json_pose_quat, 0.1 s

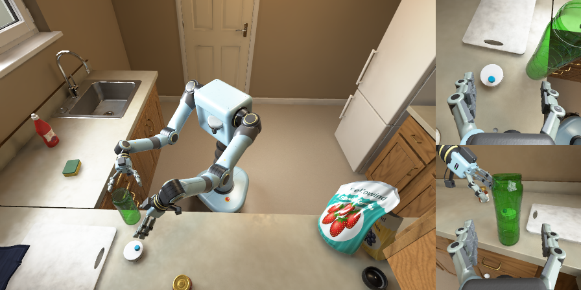R 728 88 126, 45 88 -14, 89 -45 1, 104. L 762 281 134, 58 -35 -74, -57 -82 -5, 104. Camera 824 789 973, -49 -51 -71, -73 69 1
{"right": {"position": [0.728, 0.088, 0.126], "rotation": [0.339, -0.642, -0.400, -0.559], "gripper": 0.104}, "left": {"position": [0.762, 0.281, 0.134], "rotation": [0.085, 0.886, -0.289, 0.354], "gripper": 0.104}}

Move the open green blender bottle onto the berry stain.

{"right": {"position": [0.720, 0.073, 0.133], "rotation": [0.343, -0.640, -0.400, -0.559]}, "left": {"position": [0.741, 0.243, 0.160], "rotation": [0.141, 0.851, -0.371, 0.343]}}
